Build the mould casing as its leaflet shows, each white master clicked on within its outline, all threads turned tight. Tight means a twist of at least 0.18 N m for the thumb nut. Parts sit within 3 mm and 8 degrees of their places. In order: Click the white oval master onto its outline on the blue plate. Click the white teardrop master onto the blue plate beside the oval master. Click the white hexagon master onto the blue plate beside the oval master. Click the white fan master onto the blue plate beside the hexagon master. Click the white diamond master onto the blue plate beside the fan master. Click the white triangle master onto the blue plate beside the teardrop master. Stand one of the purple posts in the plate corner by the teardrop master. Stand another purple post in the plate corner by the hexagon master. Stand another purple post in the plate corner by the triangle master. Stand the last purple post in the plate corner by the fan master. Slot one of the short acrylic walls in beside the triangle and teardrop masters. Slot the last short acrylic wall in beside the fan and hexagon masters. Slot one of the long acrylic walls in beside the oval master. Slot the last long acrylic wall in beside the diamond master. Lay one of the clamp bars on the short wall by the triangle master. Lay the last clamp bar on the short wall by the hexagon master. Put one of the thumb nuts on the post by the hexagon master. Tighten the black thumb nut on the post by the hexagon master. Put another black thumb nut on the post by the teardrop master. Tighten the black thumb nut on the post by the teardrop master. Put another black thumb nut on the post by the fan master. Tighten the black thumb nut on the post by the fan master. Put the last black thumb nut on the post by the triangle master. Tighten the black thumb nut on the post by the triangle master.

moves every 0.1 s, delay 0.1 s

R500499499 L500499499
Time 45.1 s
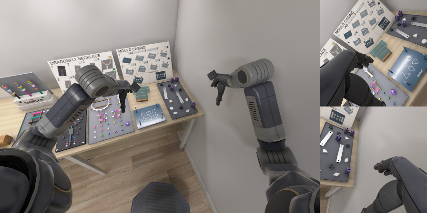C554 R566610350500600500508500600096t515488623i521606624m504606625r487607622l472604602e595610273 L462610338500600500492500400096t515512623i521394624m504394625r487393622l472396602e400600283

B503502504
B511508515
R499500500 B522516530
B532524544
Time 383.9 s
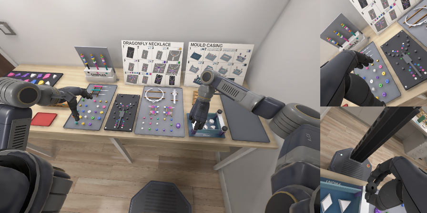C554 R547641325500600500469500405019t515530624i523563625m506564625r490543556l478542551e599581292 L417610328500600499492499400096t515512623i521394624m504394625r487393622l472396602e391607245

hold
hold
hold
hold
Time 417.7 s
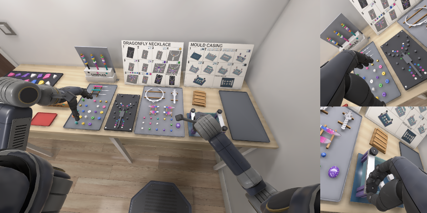C554 R546647325499600501540500592016t511531624i525559625m506564625r490543556l478542551e585628247 L417610328500600499492499400096t515512623i521394624m504394625r487393622l472396602e391607246

hold
Rt507531486m500482492
Rt492513494i497487495m500483493
hold
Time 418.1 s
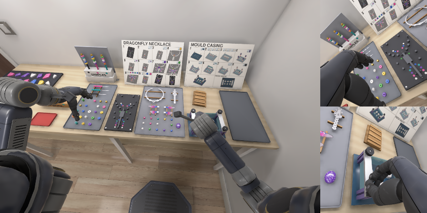C554 R546647325500600502546499589000t527551617i524555623m505561624r490543556l478542551e584628248 L417610328500600499492499400096t515512623i521394624m504394625r487393622l472396602e391607245

R501499497500500500500t492513494i497486495m499485493
Rt493514493i497485494m499484492
hold
Rt493515492i498483493m499485492
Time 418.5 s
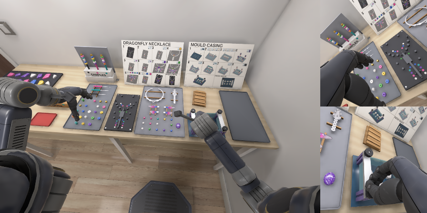C554 R546646326499600503547498588000t526551618i523556625m506558624r490543556l478542551e584628248 L417610328500600499492499400096t515512623i521394624m504394625r487393622l472396602e391607245

Rt495515492
Rt495508496i497488495m499489495r500500501l500500501
Rt492491503i497498498m499500499r500497503l500499503
Rt490476506i498509500m500510501r500498506l501498507
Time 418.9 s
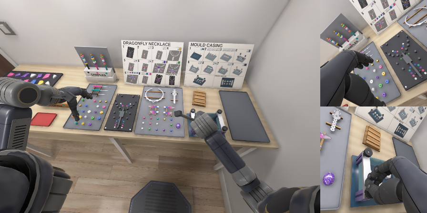C554 R547646326499600503547498588000t527551618i527557625m507557624r490543556l478542551e583628248 L417610328500600499492499400096t515512623i521394624m504394625r487393622l472396602e391607245

Rt489472506i501512501m500511501r500498509
Rt488471506m500510501
Rt487470506i499506500m499504500l500499502
Rt488471505i499502500
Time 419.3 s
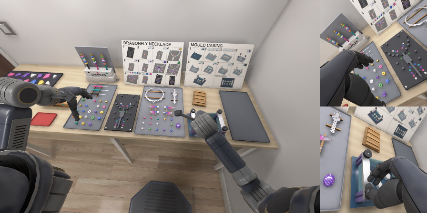C554 R547645326499600504547497588007t524545618i525566626m507567625r490540564l479540558e584628248 L417610328500600499492499400096t515512623i521394624m504394625r487393622l472396602e391607245

Rt489473504i499500500l500500501
Rt490475503
Rt492478503i500499499
Rt502503501
